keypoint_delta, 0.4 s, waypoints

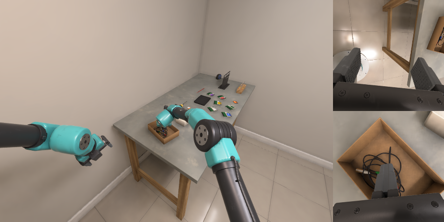R -20 637 762, -4 76 65, 100 -1 7, 0. L -290 480 390, -3 88 47, 68 -33 66, 94. Camera 719, 0 56 83, 100 0 0

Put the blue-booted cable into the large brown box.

R513532497477506491522506494 L500500500
